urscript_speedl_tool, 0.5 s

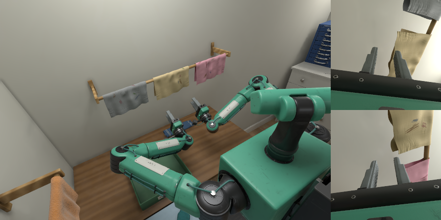R 104 625 900, -43 -39 82, 18 -92 -35, 32. L -66 638 805, -42 -38 82, 17 -92 -34, 33. Base. Camera 1730, -8 60 80, 99 13 0

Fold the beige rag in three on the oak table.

speedl(in_tool([0.001, 0.025, 0.071, -0.51, -0.01, 0.01]), a=5) # right
rq_move(181) # right
speedl(in_tool([0.001, 0.022, 0.071, -0.52, 0.00, 0.00]), a=5) # left
rq_move(179) # left
set_base([0.000, 0.000, 0.000])
